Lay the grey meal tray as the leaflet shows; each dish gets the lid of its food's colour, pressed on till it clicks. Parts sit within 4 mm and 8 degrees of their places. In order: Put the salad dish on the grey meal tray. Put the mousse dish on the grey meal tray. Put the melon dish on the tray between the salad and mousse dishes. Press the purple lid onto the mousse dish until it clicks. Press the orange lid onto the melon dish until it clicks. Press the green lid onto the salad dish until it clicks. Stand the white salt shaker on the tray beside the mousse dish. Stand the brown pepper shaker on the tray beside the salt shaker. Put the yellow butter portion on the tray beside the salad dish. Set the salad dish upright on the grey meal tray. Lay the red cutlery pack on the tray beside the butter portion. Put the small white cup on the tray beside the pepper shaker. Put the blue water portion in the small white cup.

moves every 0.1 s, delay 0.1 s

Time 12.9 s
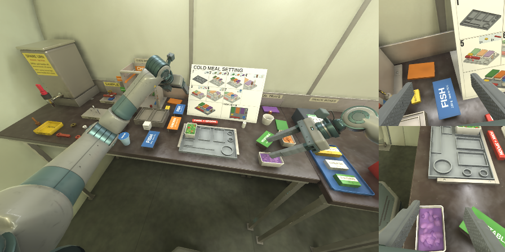C542 R587621344433573514520500598078e660570254 L481597428518570569597500474102e414598338

R517504487501489500500
hold
hold
hold
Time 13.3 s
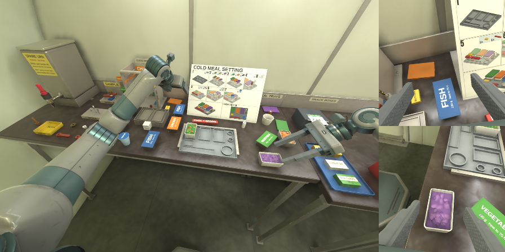C542 R592622341431572508511500599078e661571253 L481597428518570569597500474102e414598338

hold
hold
R498499499
R497499500
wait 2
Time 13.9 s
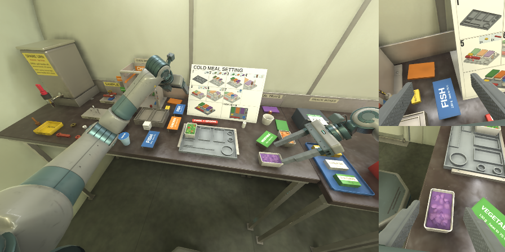C542 R591622341432573508511500599078e660571253 L481597428518570569597500474102e414598338

hold
R489508499500500500492
R480518500
R479526499499500499500
R485527500
